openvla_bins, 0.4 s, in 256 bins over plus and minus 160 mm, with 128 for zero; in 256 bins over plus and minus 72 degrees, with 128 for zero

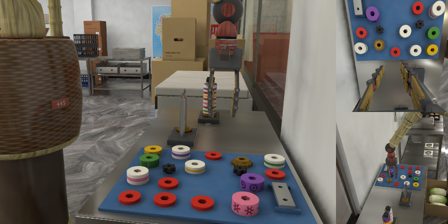R 161 -8 896, -1 97 26, -99 -5 15, 50. Base. Camera 361, 0 -97 -25

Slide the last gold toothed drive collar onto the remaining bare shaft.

156 176 89 128 128 128 96 128 128 128
